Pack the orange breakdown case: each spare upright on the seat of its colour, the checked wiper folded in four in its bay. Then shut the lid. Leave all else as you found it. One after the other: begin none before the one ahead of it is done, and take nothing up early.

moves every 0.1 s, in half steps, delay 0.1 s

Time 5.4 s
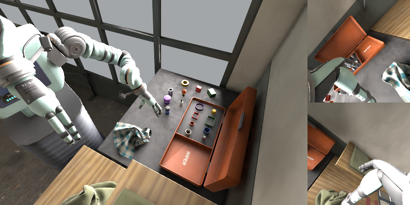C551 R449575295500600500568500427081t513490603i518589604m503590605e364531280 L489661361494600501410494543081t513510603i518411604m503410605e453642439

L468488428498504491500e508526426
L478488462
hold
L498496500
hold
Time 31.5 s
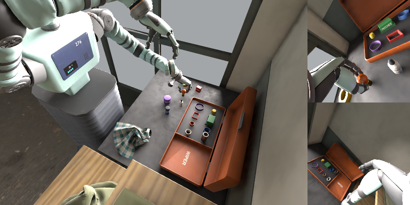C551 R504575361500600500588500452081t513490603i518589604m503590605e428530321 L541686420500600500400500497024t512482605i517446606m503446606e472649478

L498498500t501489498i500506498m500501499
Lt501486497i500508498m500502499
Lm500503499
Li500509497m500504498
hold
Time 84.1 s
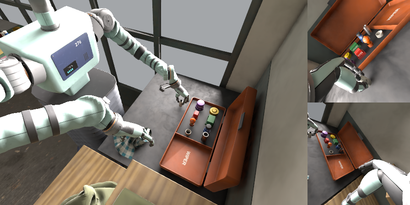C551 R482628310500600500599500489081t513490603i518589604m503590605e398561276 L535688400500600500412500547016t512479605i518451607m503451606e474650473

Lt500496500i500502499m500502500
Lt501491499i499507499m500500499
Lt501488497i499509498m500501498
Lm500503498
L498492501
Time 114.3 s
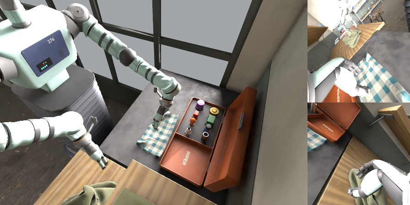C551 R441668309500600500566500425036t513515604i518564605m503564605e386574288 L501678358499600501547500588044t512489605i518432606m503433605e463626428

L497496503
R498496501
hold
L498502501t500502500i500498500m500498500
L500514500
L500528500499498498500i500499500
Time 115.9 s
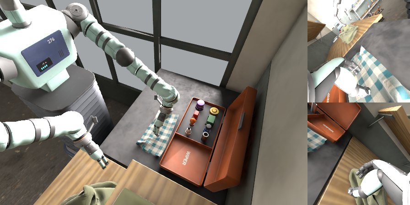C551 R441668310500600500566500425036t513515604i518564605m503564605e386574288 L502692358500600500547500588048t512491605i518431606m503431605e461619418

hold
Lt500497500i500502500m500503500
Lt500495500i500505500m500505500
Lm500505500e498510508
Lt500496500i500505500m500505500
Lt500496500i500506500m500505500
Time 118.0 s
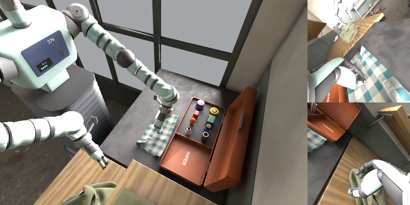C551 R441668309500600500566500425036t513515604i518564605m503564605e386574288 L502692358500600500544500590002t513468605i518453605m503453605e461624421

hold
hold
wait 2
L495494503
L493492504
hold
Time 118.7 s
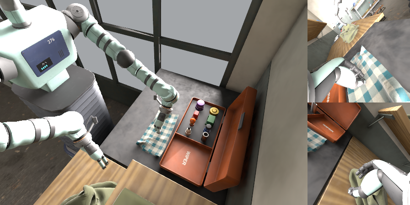C551 R441668309500600500566500425036t513515604i518564605m503564605e386574288 L501691358500600500544500590002t513468605i518453605m503453605e461624421

hold
L497496503
hold
L498482501
L497454503500502500500
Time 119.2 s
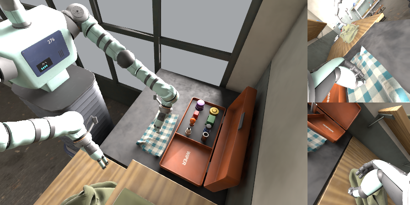C551 R441668309500600500566500425036t513515604i518564605m503564605e386574288 L501691358500600500544500590002t513468605i518453605m503453605e461625422

L495432503
L496418499
L494414490502492500500
L491416479502482500500
L485426468500474500500
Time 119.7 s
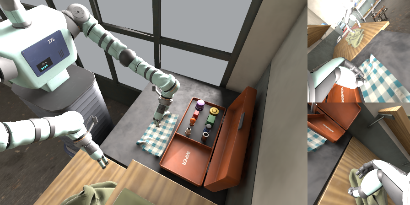C551 R441668310500600500566500425036t513515604i518564605m503564605e386574288 L501672356501600501541499591002t513468605i518453605m503453605e462628428

L484440463498466501500
L483452461498462501500
L481460460500462500500
L481464460500464500500
L481466460498464500500e501488488
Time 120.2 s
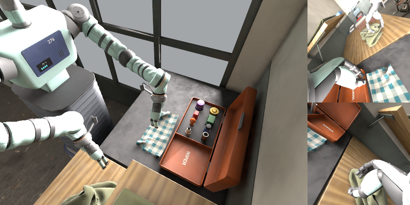C551 R441668309500600500566500425036t513515604i518564605m503564605e386574288 L496658345500600501509499600002t513468605i518453605m503453605e462628428

L484468465498466500500e506482491
L486472472500472500500
L490480481500480500500
hold
L498496501
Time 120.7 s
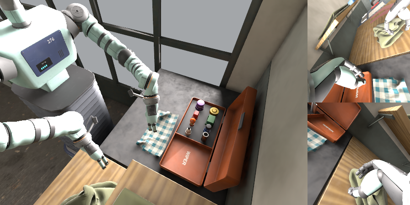C551 R441668309500600500566500425036t513515604i518564605m503564605e386574288 L493652337500600501484499599002t513468605i518453605m503453605e462625424

hold
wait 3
L500498502500498500500
hold
L500496502
L500496502
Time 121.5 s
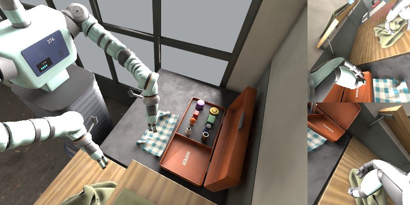C551 R441668309500600500566500425036t513515604i518564605m503564605e386574288 L493652337500600501483499599002t513468605i518453605m503453605e462625424

hold
L499500504500502500500t500503500i500497500m500497500
L503512515498512500500t500508500i500492500m500492500
L507526529498522500500t500514500i500487500m500487500
L509536537500528500500t500517500i500484500m500485500
L511540540500532500500t500514500i500486500m500486500
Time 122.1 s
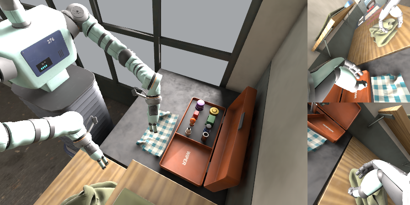C551 R441668309500600500566500425036t513515604i518564605m503564605e386574288 L495656340500600500495500600022t513478605i518443605m503443605e462627426

L511540540500532500500i500492500
L511542540500532500500m500496500
L508542541500532502500
L510542542500532500500
L511540540500532500500
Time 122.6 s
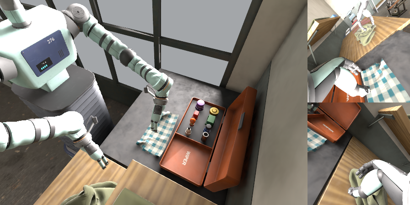C551 R441668309500600500566500425036t513515604i518564605m503564605e386574288 L498669351500600500525500597043t513489605i518433605m503432605e463629431

L509538539500532500500
L507530531500526500500
L505520522500518500500
L501510513500510498500
L499502506
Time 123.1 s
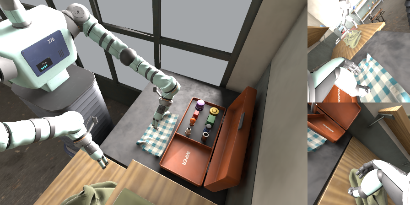C551 R441668309500600500566500425036t513515604i518564605m503564605e386574288 L501678359499600499547501588044t513489605i518433605m503432605e463628430

hold
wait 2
L495496503
L493496504 B502501500
L488496505 B504501500
L488498505 B506501500
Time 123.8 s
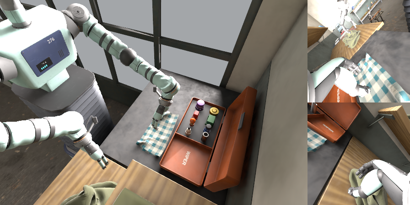C551 R442668309500600500566500425036t513515604i518564605m503564605e387574288 L500678359500600499548500588044t513489605i518433605m503432605e463628430

L486498505 B508502500
L482496506 B509503500
L478498507 B510503500
L475496508 B511503500
L473496508 B513503500
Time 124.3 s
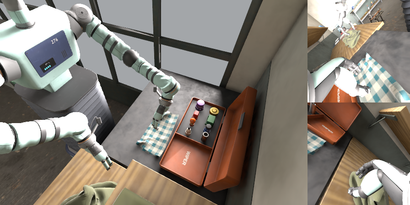C551 R446668308500600500566500425036t513515604i518564605m503564605e391574287 L501678359500600500548500588044t513489605i518433605m503432605e466633433

L471498507 B514503501
L471498507 B514504501
L469498509 B514504500
L469496511 B515504500
L467496508 B516504500
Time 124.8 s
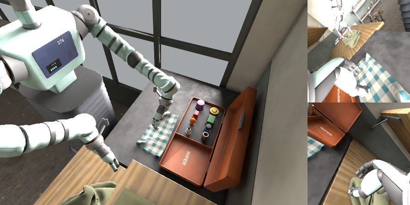C551 R454668307500600500566500425036t513515604i518564605m503564605e399574285 L501678359500600500547500588044t513489605i518433605m503432605e471638437

L467498508 B516504500
L469498507 B515504500
L467498508 B515504501
L467496508 B515504501
L471496507 B514504500
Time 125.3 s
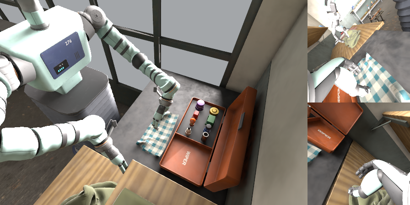C551 R463668305500600500566500425036t513515604i518564605m503564605e407574283 L501678359501600499547500588044t513489605i518433605m503432605e477643440

L473498508 B513504500
L475498508 B513503500
L476496506 B512503500
L478498505 B510503500
L483498504 B508502500
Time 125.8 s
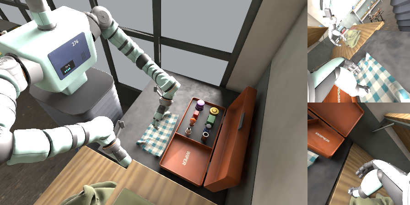C551 R470668303500600500566500425036t513515604i518564605m503564605e415574281 L501678359500600499547500588044t513489605i518433605m503432605e482646442

L484496504 B507502500
L484496504 B506502500
L491496504 B504501500
L495498503 B502500500
L496496501
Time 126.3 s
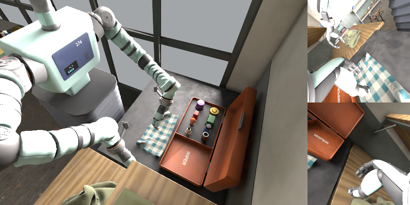C551 R474668302500600500566500425036t513515604i518564605m503564605e418574280 L501678359500600499547500588044t513489605i518433605m503432605e484647443

hold
hold
hold
L500510498i500499500
L502524492t500502500i500498500m500498500
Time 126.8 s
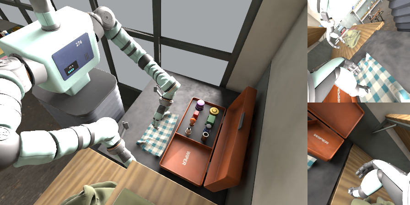C551 R474668302500600500566500425036t513515604i518564605m503564605e419574280 L501678359500600499547500588044t513489605i518433605m503432605e484647443

L500536492i500498500
L499542494500498500500
L501542496
L500538498
L498530501
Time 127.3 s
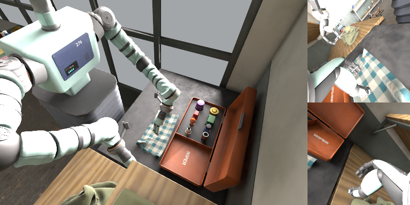C551 R474668302500600500566500425036t513515604i518564605m503564605e419574280 L502688357500600500547500588047t513490605i518431605m503431605e481649441

L498520501
L500510502
L500504502
hold
hold
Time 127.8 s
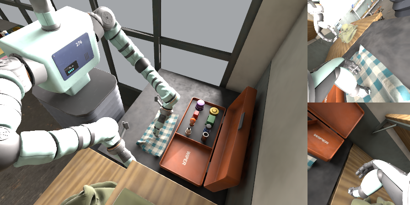C551 R474668302500600500566500425036t513515604i518564605m503564605e419574280 L502694357500600499547500588047t513491605i518431605m503431605e480650440

Li500499500
Lm501499500
Lt500497500i500503500m500502500
Lt500495500i500505500m500505500
hold
Lt500495500i500505500m500505500
Li500505500m500505500
Lt500495500i500505500m500505500
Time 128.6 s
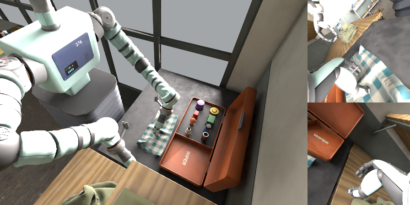C551 R474668302500600500566500425036t513515604i518564605m503564605e419574280 L502694357500600500547500588040t513488605i518435605m503435605e480650440

L500502502502498500500i500505500m500505500
Lt500495500i500505500m500505500
Lt500495500i500505500m500504500
Lt500494500i500505500m500504500
Lt500494500i500505500m500505500
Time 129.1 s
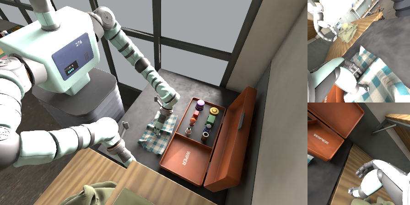C551 R473668302500600500566500425036t513515604i518564605m503564605e419574280 L502694357500600500546500589029t513484605i518442605m503443605e480650439

Lt500494499i500505500
L499502504500498500500t500493499i500505500m500505500
Li500505500m500505500
Lt500496500i500505500m500505500
Lt500496500i500504500m500504500
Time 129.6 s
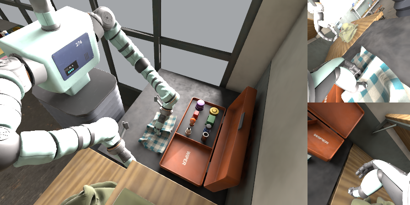C551 R474668302500600500566500425036t513515604i518564605m503564605e419574280 L502694357500600500545500589015t512476604i518449605m503449605e480650440

Lt500496500
Lt500495500
L500502502500498500500t500495500
Lt500497500
Lt501492498i500505498m500503499
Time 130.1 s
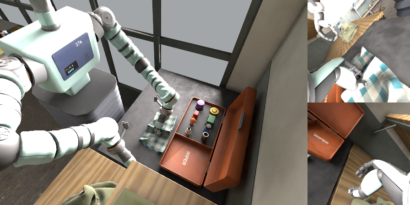C551 R474668302500600500566500425036t513515604i518564605m503564605e419574280 L502694357500600500545500590008t512473605i518453606m503453605e479650440

Lt501487496i500509497m500505498
Lt502485495i499510497m500505498
Li499508497
Li499508497
L499488504
L499462504500502500500
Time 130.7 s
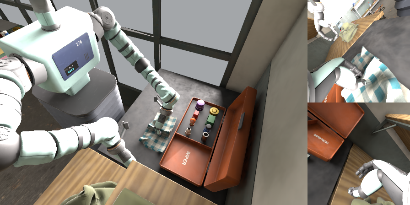C551 R474668302500600500566500425036t513515604i518564605m503564605e419574280 L502694357500600500545500590002t513470604i517456605m503455604e479650440

L498436501t501488496
L498420501
L498414500e525478498
L498412493500494500500e525478492
L497418485500484500500t500490496
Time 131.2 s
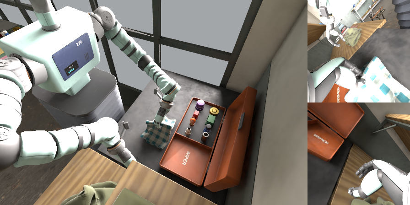C551 R474668302500600500566500425036t513515604i518564605m503564605e419574280 L502677357500600500545500589001t513469604i517455605m503455604e485646441

L497430477500472502500t500490497
L497444470500466502500i500507497
L495458468500464500500
L495466468498462500500t500491497
L495470470498462500500t500492497i499506498m501503499
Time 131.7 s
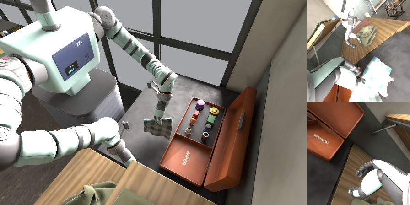C551 R474668302500600500566500425036t513515604i518564605m503564605e419574280 L501660350500600500521500598001t513469604i518455605m503455605e489641438

L495472470500464500500t500493497e493498469
L495472470500464500500t500494498
L496474472500466500500m500502499
L496476476498472500500t500492498m500503499
L497484485498480500500
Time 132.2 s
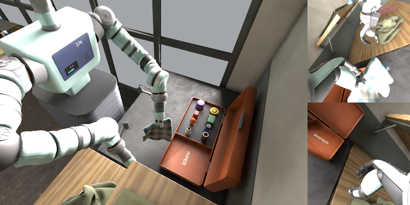C551 R474668302500600500566500425036t513515604i518564605m503564605e419574280 L500653341499600500486500599001t513469604i518455605m504455605e488640430

L498490493500490500500
L498496500500496498500t500493498m500502499
Lt500495498i500505498
L499496504t500497499i500504499
L499496504i500503499m500501499
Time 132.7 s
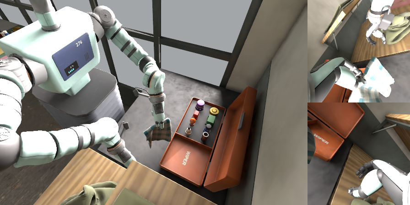C551 R474668302500600500566500425036t513515604i518564605m503564605e419574280 L500652339500600500476500597001t513469604i518455605m504455605e488639427

Lt500497499
Lm500501500
hold
Lt500495499i499504499
Lt500494499m500502499
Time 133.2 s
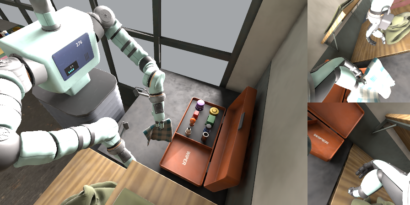C551 R474668302500600500566500425036t513515604i518564605m503564605e419574280 L500651339500600500477500597002t513470604i518455605m504455605e488639427

Lt500495499
Lt500496499
Lt500497499
Li500503499
Lt500498500m500501500
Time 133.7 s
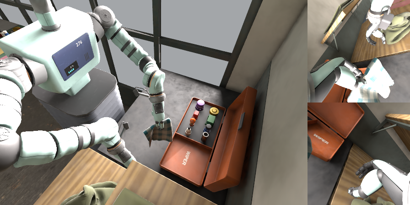C551 R474668302500600500566500425036t513515604i518564605m503564605e419574280 L500651339500600500477500597002t513469604i517455606m504455605e488639427

hold
Li500502499
Lm500502499
hold
hold
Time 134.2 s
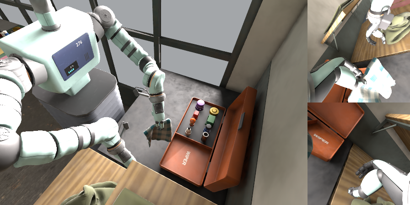C551 R474668302500600500566500425036t513515604i518564605m503564605e419574280 L500651339500600500477500597002t513470605i518455606m504455606e488639427

hold
hold
hold
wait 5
L519498490496490499500
L543498477492478498500
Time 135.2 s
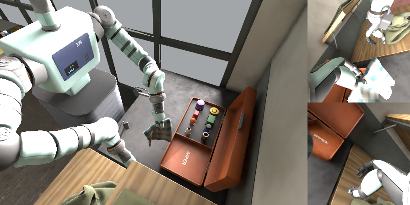C551 R474668302500600500566500425036t513515604i518564605m503564605e419574280 L501652338500600500476501597002t513470605i518455606m503455605e488639427

L555498470488472497500e512480486
L560498465487468495500e516474485
L564496464487466493500
L562496464487466493500e509474473
L562496464488466491500e515468473
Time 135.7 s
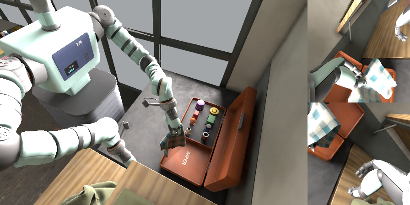C551 R474668302500600500566500425036t513515604i518564605m503564605e419574280 L517652329505599491450510586002t513470605i518455606m503455605e490635423

L564498466488466489500e515462471
L564500464488466489500e510458466
L562500466488466489500e498462456
L562504466487466486500
L560508465487468485500
